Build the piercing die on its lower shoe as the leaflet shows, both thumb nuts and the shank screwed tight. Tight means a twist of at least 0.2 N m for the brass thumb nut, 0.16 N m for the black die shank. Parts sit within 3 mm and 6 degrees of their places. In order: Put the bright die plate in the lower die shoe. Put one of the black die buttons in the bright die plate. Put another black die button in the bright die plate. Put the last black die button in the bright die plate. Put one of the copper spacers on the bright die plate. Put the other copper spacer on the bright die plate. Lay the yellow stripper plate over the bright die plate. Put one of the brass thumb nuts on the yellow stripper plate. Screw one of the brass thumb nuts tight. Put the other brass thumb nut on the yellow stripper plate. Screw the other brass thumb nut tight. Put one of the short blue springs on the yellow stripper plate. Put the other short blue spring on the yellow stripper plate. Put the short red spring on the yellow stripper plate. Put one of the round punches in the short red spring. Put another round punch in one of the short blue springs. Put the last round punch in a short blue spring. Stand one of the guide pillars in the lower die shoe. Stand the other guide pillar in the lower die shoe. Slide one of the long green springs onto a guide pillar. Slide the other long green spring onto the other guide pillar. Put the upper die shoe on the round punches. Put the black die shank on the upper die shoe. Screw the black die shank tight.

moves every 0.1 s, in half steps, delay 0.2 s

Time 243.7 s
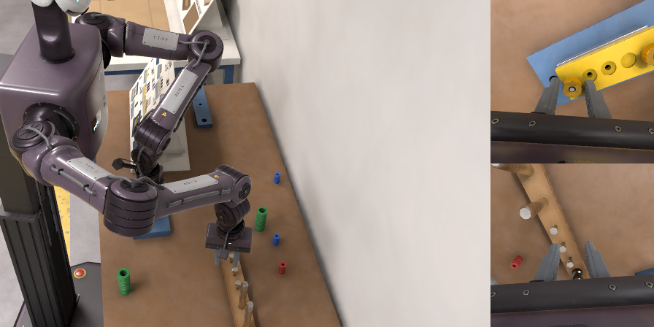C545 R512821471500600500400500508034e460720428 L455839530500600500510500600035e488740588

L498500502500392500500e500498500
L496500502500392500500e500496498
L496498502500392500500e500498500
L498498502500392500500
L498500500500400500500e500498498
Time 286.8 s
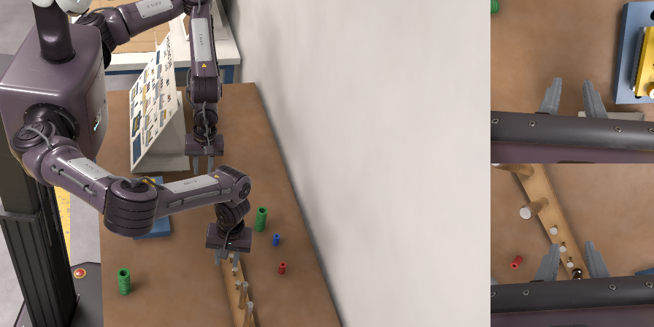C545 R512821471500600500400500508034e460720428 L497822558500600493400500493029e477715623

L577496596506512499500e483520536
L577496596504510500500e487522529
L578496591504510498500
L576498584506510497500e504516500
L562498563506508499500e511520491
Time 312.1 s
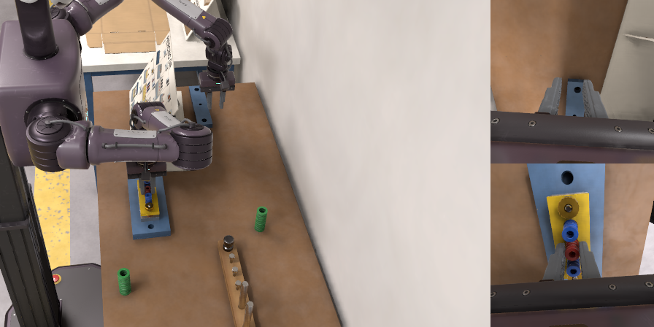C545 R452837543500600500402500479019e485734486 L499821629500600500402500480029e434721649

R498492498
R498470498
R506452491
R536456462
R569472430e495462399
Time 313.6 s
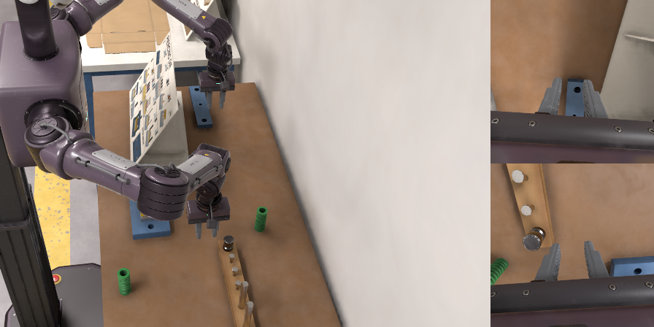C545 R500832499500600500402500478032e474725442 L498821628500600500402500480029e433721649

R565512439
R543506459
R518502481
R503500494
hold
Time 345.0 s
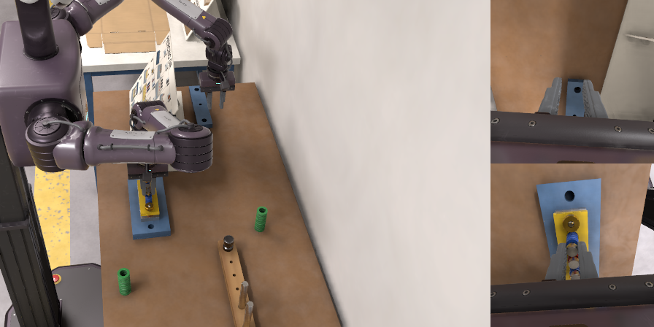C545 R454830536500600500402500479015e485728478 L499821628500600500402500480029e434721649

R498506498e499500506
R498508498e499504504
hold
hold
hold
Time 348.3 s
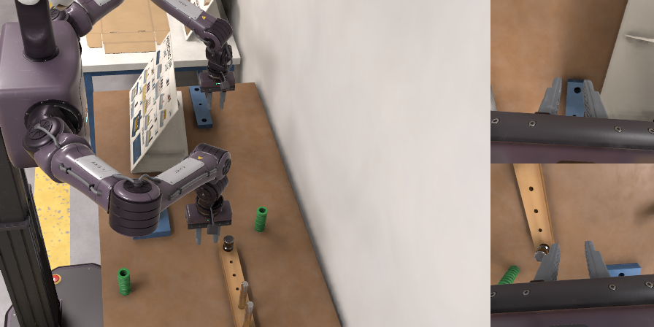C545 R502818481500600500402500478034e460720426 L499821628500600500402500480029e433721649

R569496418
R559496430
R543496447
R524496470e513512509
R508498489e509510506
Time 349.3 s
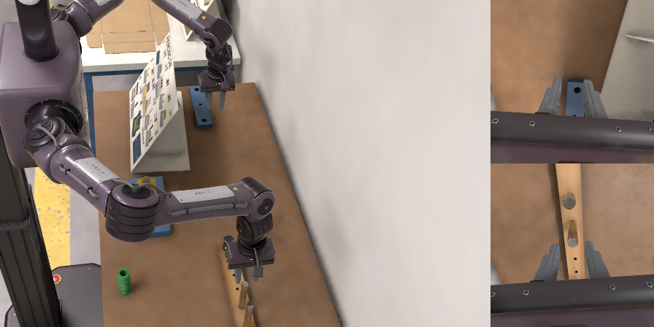C545 R524817457500600500402500478034e461722426 L499821628500600500402500480029e433721649

R495498505
hold
hold
hold
R498508502
R498520500
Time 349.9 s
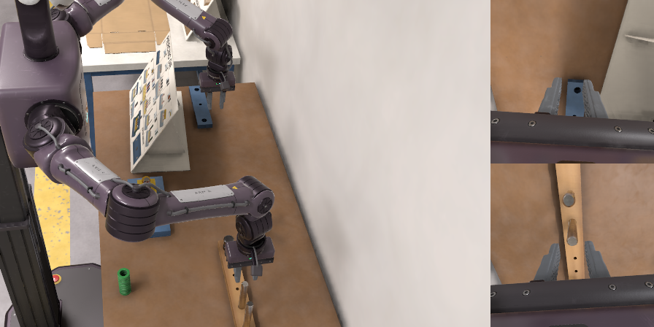C545 R524817457500600500402500478034e461722426 L499821628500600500402500480029e433721649

R498534500
R498544502
R496546501e511528506
R496542499
R496532499
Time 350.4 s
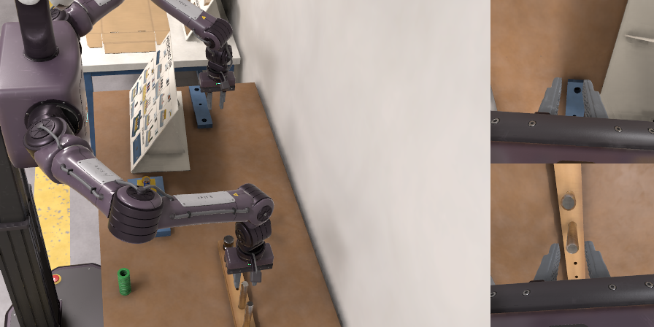C545 R524826457500600500402500478034e463726427 L499821628500600500402500480029e433721649

R498518502
R498506502
R498500502
hold
hold
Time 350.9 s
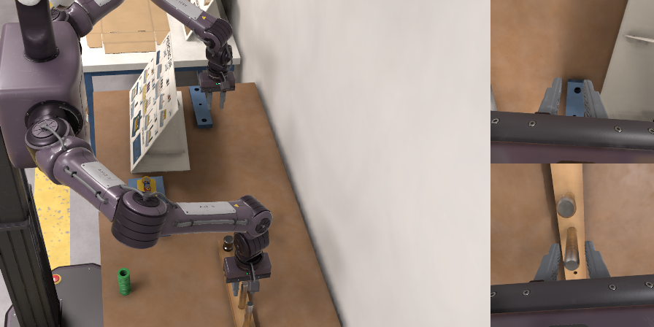C545 R524832457500600500402500478034e463729428 L499821628500600500402500480029e433721649

R498498500500500500466
hold
hold
hold
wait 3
R498490502
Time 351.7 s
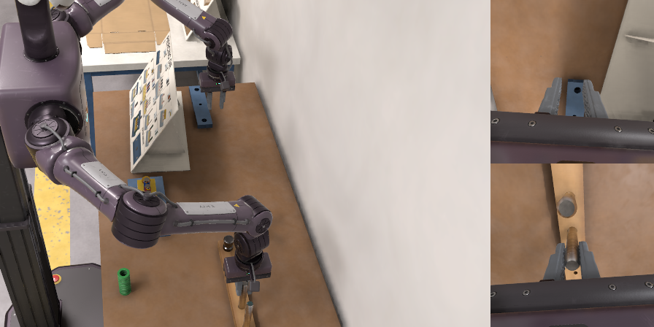C545 R524832457500600500402500478018e464729428 L499821628500600500402500480029e433721649

R498480502
R498462500
R493448507
R475442542
R458442579
R446450599500500500500e511480514
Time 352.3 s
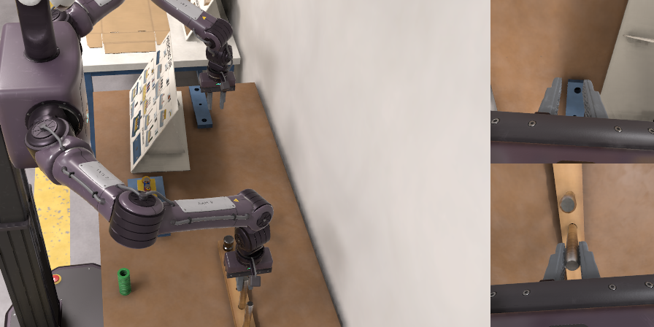C545 R524825458500600500402500478018e462727427 L499821628500600500402500480029e433721649

R440460609e520482522
R438466608e526482532
R436470608e531472541
R434472607e534466547
R430474607e538468558
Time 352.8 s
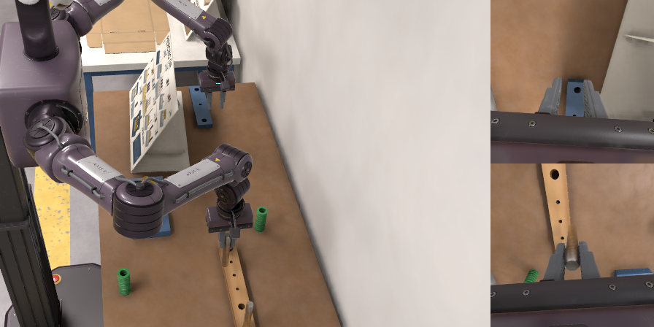C545 R509813483500600500402500478018e464722430 L499821628500600500402500480029e433721649

R429476604e536464564
R429478604e536466574
R427480604e537476581
R423482601e534486586
R421484601502502500500e528482595
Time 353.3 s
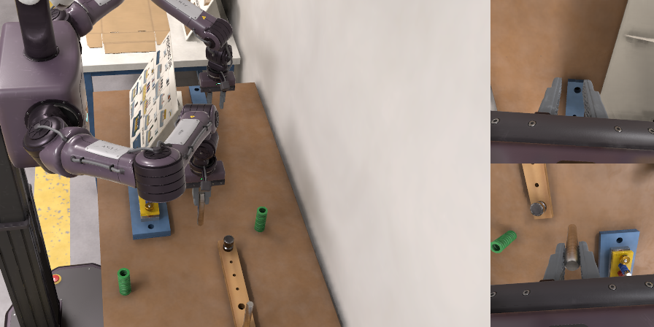C545 R491807513500600500402500478018e473712446 L499821628500600500402500480029e433721649

R422488599e518470605
R420492596e513478611
R418498596e511498610
R419504592e504510613
R420516588e496516613
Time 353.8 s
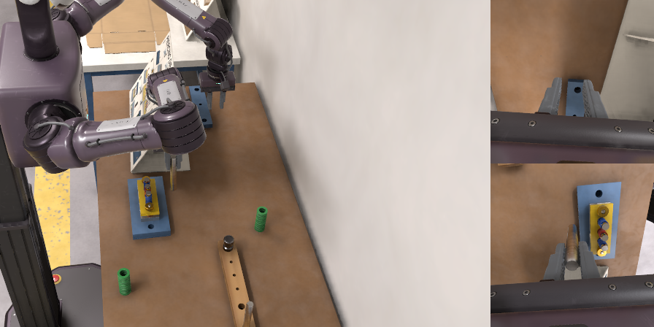C545 R469804541501600500402500479018e479706473 L499821628500600500402500480029e433721649

R426540577e491528608
R439562561
R465570534
R491564506
R501544494
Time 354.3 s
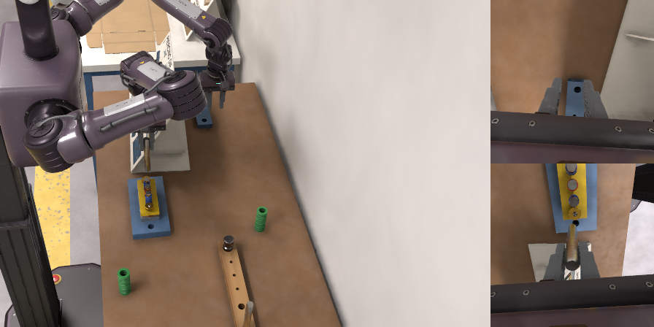C545 R448813564500600500402500479018e478712504 L498821629500600500402500480029e433721649

R501524494
hold
R498500498
hold
hold
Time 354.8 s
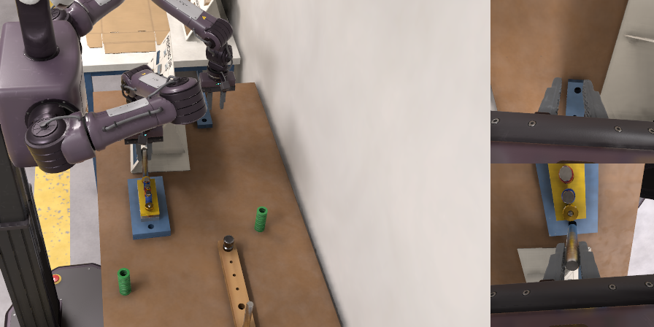C545 R447824565500600500402500479018e478719508 L499821628500600500402500480029e434721648

hold
hold
hold
hold
R497498495
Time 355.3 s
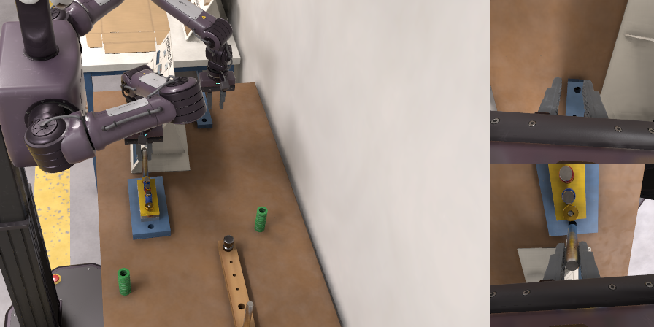C545 R447824565500600500402500479018e478719508 L499821628500600500402500480029e434721649

hold
hold
hold
R498500498
R499504496
R499508496
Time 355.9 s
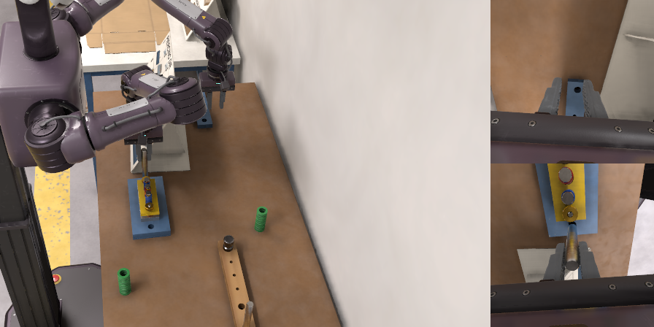C545 R447824565500600500402500479018e478719508 L499821629500600500402500480029e433721649

R498508498
R498508498
R498508498
R498508498
R496508497
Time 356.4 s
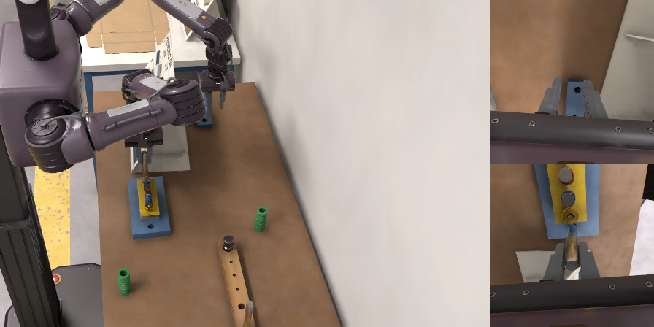C545 R448827565500600500402500479018e479721508 L499821629500600500402500480029e433721649

R498508498
R498510498
R498508498
R498508498
R498508498
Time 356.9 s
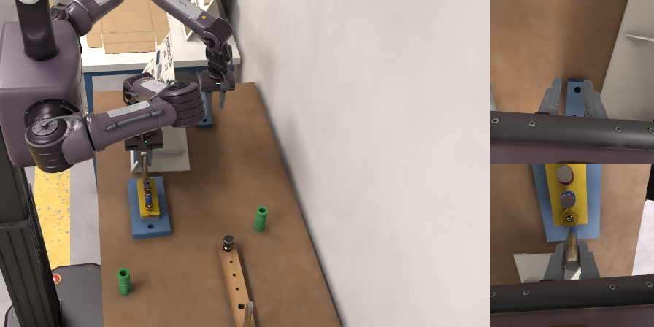C545 R447830564500600500402500479018e479723509 L499821629500600500402500480029e433721649

R498506498
hold
hold
R498498498
hold
R498500498500500500516
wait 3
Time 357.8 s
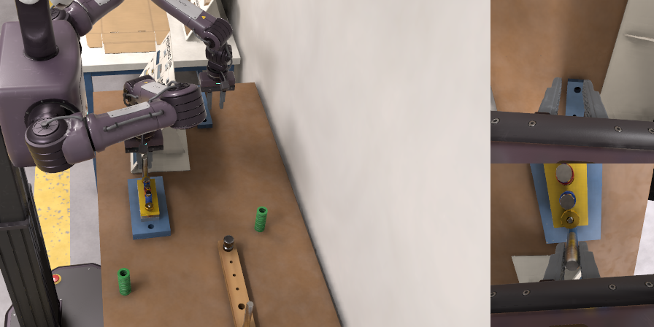C545 R447832565500600500402500479018e479725510 L498821628500600500402500480029e433721649

hold
hold
R498492498e498490502
R498482498
R498462498
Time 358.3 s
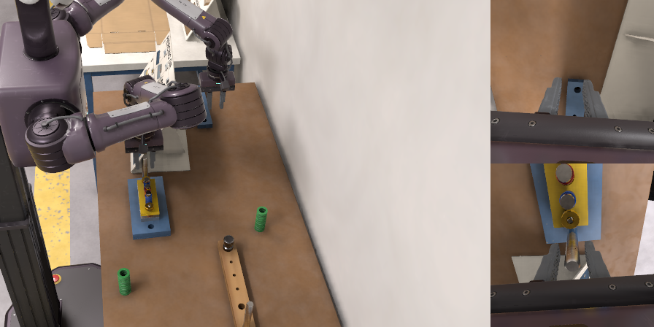C545 R448832565500600500402500479034e478724510 L499822628500600500402500480029e434721649

R498436498
R510428478
R537446436
R557468405e517466391
R566484393e509472382
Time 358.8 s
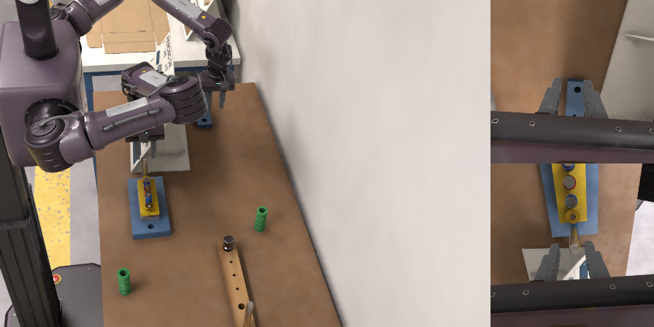C545 R450818561500600500402500479034e479717505 L498821629500600500402500480029e434721649

R566492391e501484378
R564494390e491490380
R564494392e480492384
R564496392e471496388
R566498393e463500395
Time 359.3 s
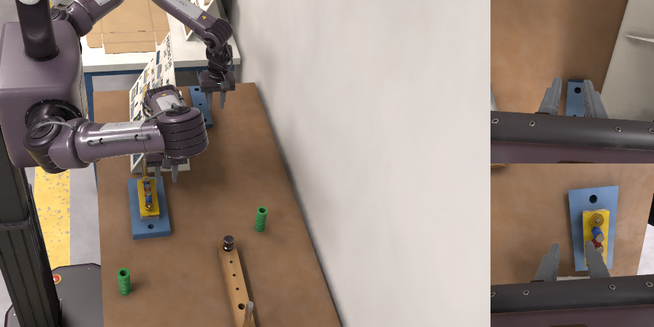C545 R471815529500600500402500479034e479710465 L499821628500600500402500480029e433721649

R568500393
R566500393e457528406
R566500391
R566502391
R566500393
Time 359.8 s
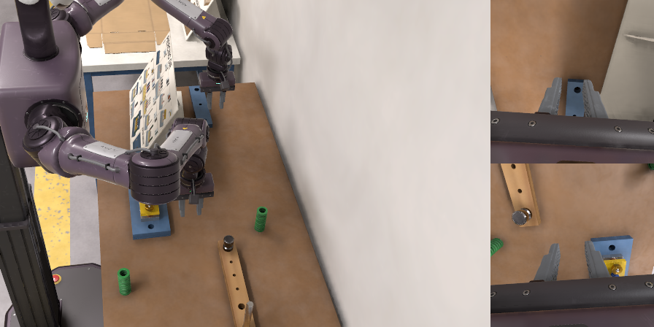C545 R488815503500600501402500479034e470712441 L499821628500600500402500480029e433721649

R565500395e466526457
R565502395498498498500
R566502393
R568502393
R565502397
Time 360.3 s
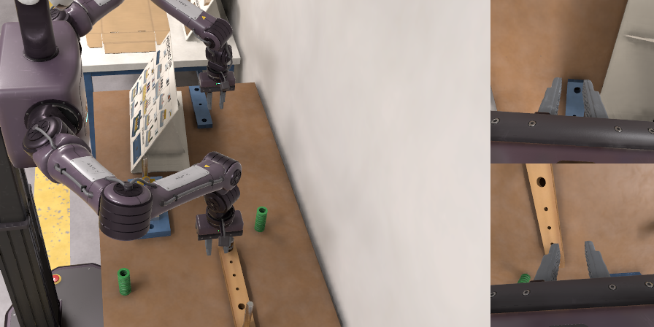C545 R507816473500600501402500478034e458719425 L499821628500600500402500480029e433721649

R562502400
R556500411
R541500435
R524498460
R509496485
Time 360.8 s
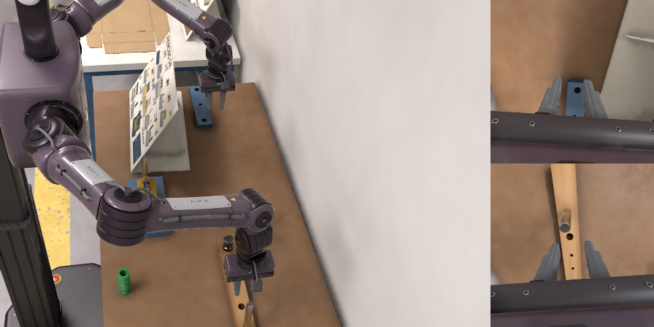C545 R525817446500600501402500478034e457721423 L499821628500600500402500480029e433721649

hold
hold
R498498502500500500500
hold
hold
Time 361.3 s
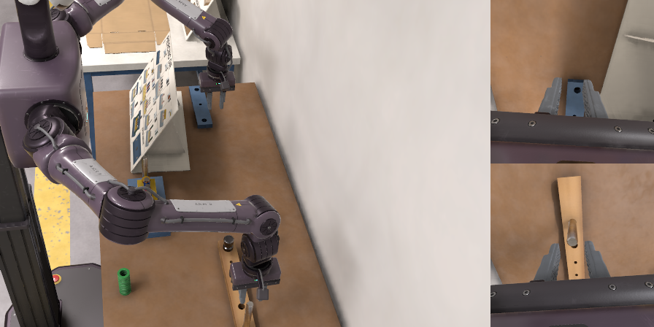C545 R527816442500600500402500478034e458722424 L499821628500600500402500480029e433721649

hold
hold
R495498505
hold
hold
hold
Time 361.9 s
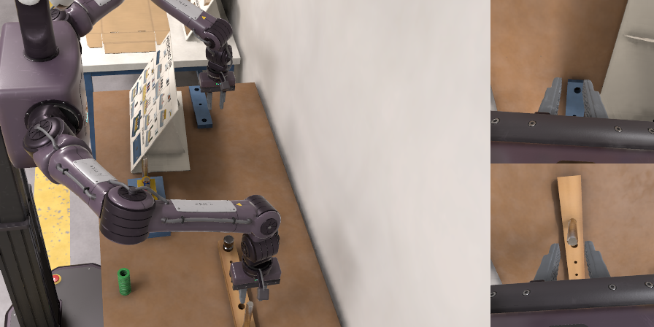C545 R527817443500600500402500478034e459722425 L499821628500600500402500480029e433721649

R496508501
R496520499e511516506
R498534500e513526507
R498544500e513528507
R498546500e515530509
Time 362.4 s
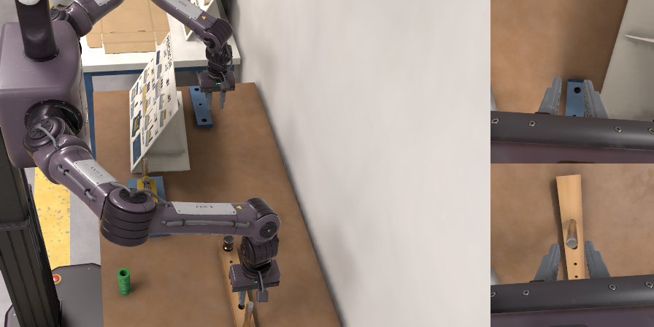C545 R527821443500600500402500478034e459725425 L499821628500600500402500480029e433721649

R496542501e514526511
R496532501e512520511
R498518502
R498506502
hold
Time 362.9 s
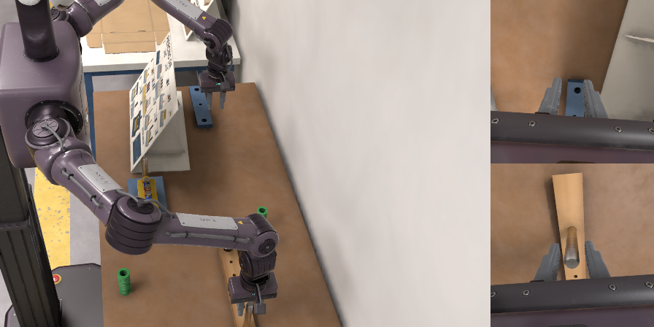C545 R527832442500600500402500478034e461730425 L499821628500600500402500480029e433721649

R496498501
hold
R498498502500500500466
hold
hold
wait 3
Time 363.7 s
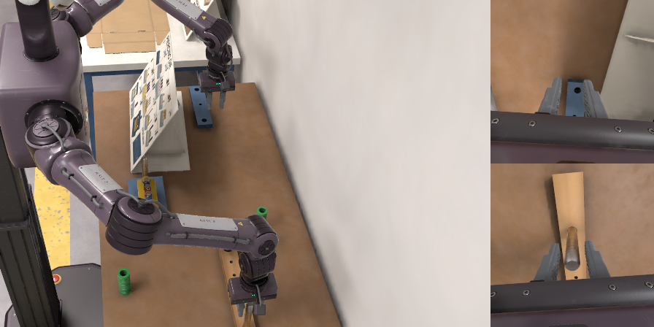C545 R527832443500600500402500478032e461730425 L499821628500600500402500480029e433721649

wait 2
R496496501
R496490501
R498478500
R498462502
R493452507
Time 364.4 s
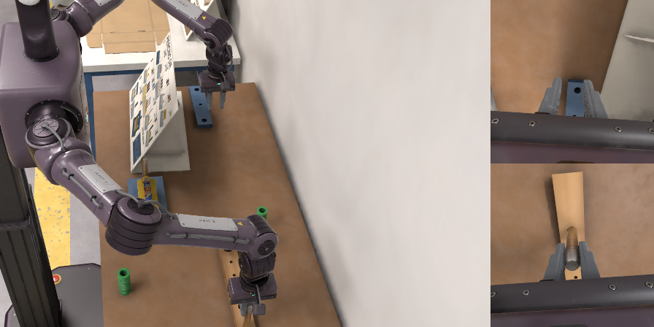C545 R527832442500600500402500478018e461730425 L499821628500600500402500480029e433721649

R469454535
R443462564
R427474582
R422486587
R422494589e498494500
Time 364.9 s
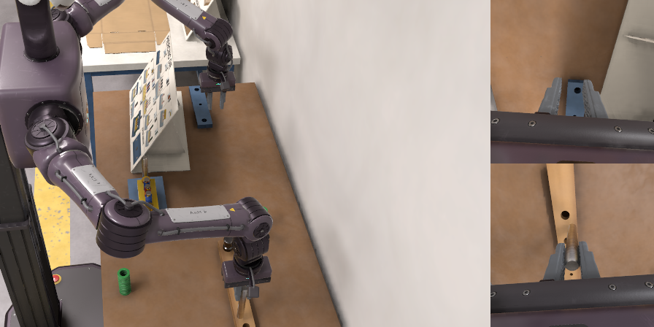C545 R521822449500600500402501478018e456728421 L499821628500600500402500480029e433721649

R422498589
R422500589
R422502589
R420502586
R422502587
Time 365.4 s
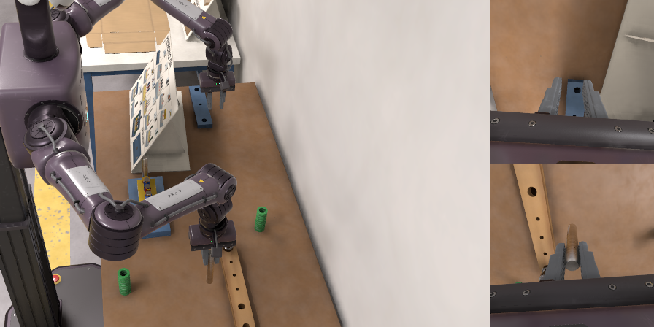C545 R499820474501600500402501478018e454728420 L499821628500600500402500480029e433721649

R422504587500502500500e550492544
R422504587e558492558
R422504589e562496567
R422504587e564502582
R425504581e560508591
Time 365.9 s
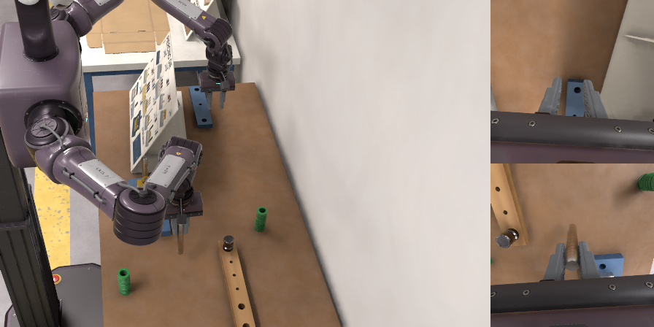C545 R475822500501600500402501479018e469727434 L499821628500600500402500480029e433721649

R430504576e553512596
R445502561e539506583
R462502539e523494560
R480500519e510492531
Re501498504
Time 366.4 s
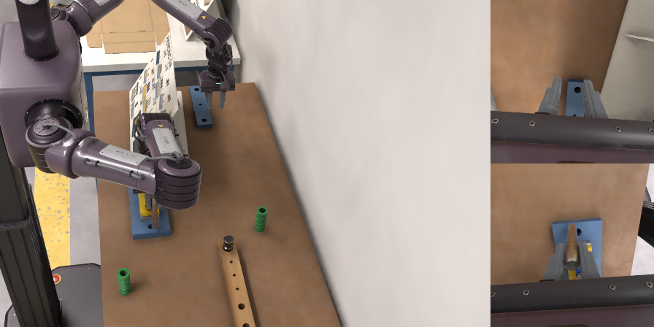C545 R459824519501600499402501479018e480728455 L499821629500600500402500480029e433721649

hold
hold
hold
hold
hold
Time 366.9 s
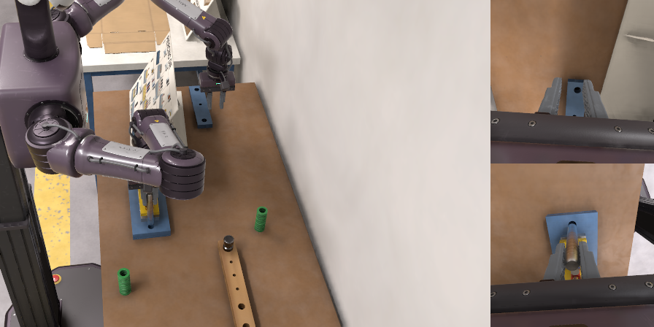C545 R457824521500600500402500479018e482727459 L499821628500600500402500480029e433721649

hold
R499498496
hold
R499498496
R498498498
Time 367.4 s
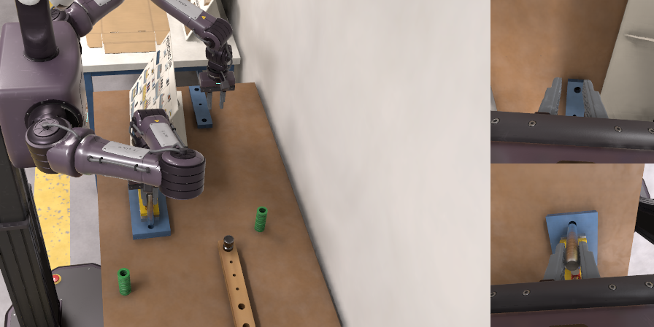C545 R457824521500600500402500479018e481728458 L499821628500600500402500480029e433721649

hold
hold
R498500500
R498506500
R498510500502500500500
R498508498
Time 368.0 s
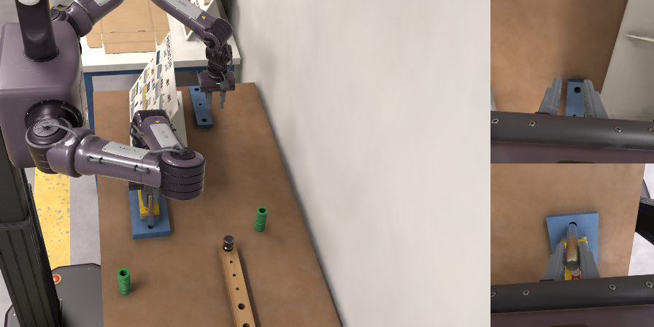C545 R457824521500600500402500479018e481728458 L499821628500600500402500480029e433721649

R498508498
R498508498
R496508499
R496508499
R498510500
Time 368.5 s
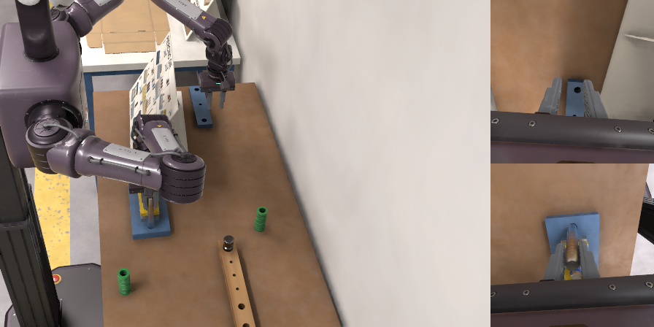C545 R457828521500600501402500479018e482730458 L499821628500600500402500480029e433721649

R498510498
R498508498
R498508498
R498508500
R498506500
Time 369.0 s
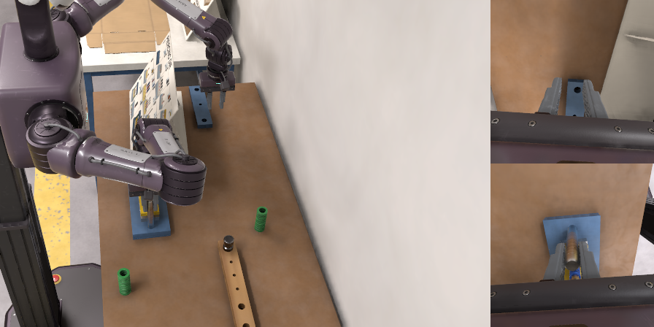C545 R457831521500600501402500479018e482732458 L499821628500600500402500480029e433721649

hold
hold
R498500498500500500530
hold
hold
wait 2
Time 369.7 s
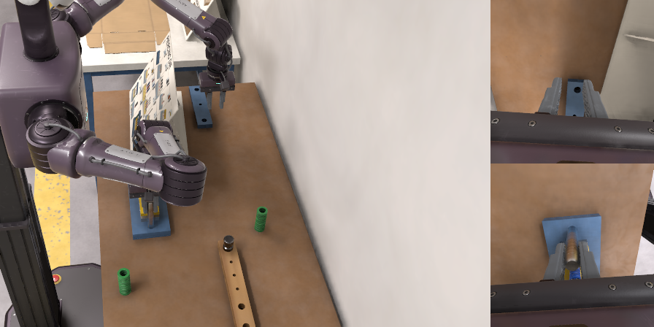C545 R457832521500600500402500479029e482733459 L498821628500600500402500480029e433721649

hold
R498498500
R498490500
R498476498e498478498
R498454498
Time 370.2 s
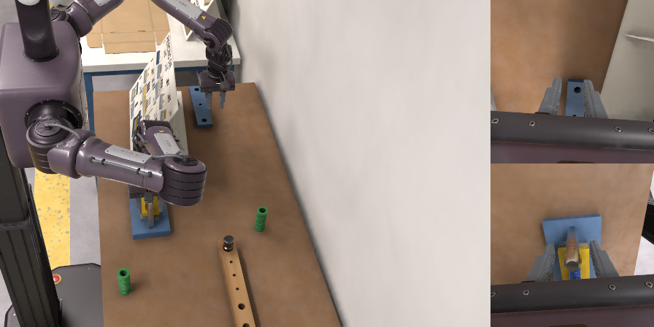C545 R457831521500600500402500479048e482733459 L499821628500600500402500480029e433721649

R502438498
R538446503
R582468508
R608490509e495488493
R617504509e501496506
